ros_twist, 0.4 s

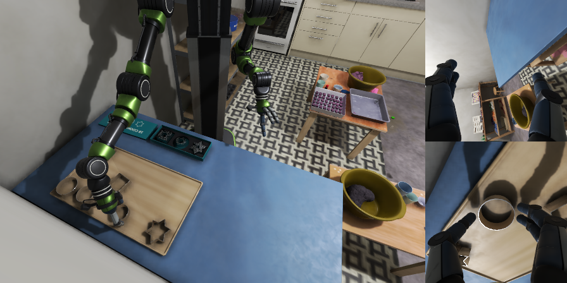R 768 -369 833, -1 0 -100, -93 -38 0, 72, tips 0 -45 145, 12 44 147, -12 44 147. L 422 273 941, 94 14 -32, -31 -5 -95, 126, tips 0 75 145, 12 -74 147, -12 -74 147. Base. Camera 1058 -22 1612, -64 3 -77, 3 100 1

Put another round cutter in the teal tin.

right_twist: {linear: {x: 0.000, y: 0.000, z: 0.000}, angular: {x: 0.00, y: 0.00, z: 0.00}}
right_gripper: {position: 0.057}
right_thumb: {thumb_x: 0.000, thumb_y: 0.021, thumb_z: 0.000}
right_index: {index_x: 0.000, index_y: -0.019, index_z: 0.000}
right_middle: {middle_x: 0.000, middle_y: -0.020, middle_z: 0.000}
left_twist: {linear: {x: 0.000, y: 0.000, z: 0.000}, angular: {x: 0.00, y: 0.00, z: 0.00}}
left_gripper: {position: 0.126}
left_thumb: {thumb_x: 0.000, thumb_y: 0.000, thumb_z: 0.000}
left_index: {index_x: 0.000, index_y: 0.000, index_z: 0.000}
left_middle: {middle_x: 0.000, middle_y: 0.000, middle_z: 0.000}
cmd_vel: {linear: {x: 0.000, y: 0.000}, angular: {z: 0.000}}
